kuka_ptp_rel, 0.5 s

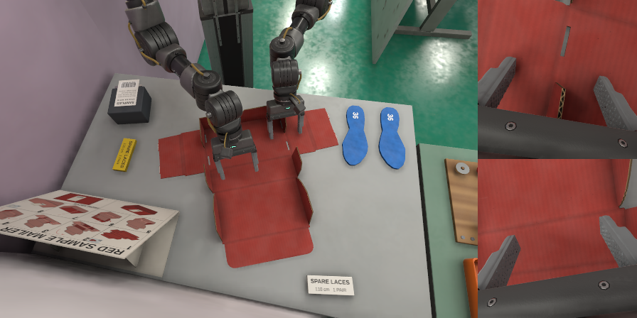R joints 21 -3 -35 77 10 -71 23, 593 -51 84, 48 6 -88, 7 -100 -3, 91. L joints 2 6 -39 94 32 -68 11, 455 128 18, 45 1 -89, 4 -100 1, 90. Torso joints 915. Base. Camera 866 -51 798, -40 1 -92, 15 99 -6

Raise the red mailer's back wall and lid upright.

R: PTP_REL {A1 6.66, A2 0.37, A3 17.00, A4 -11.16, A5 -12.86, A6 11.30, A7 -3.98}
R: GRIP(85.2)
L: PTP_REL {A1 -0.02, A2 -0.03, A3 0.09, A4 -0.06, A5 -0.11, A6 0.07, A7 0.02}
L: GRIP(90.0)
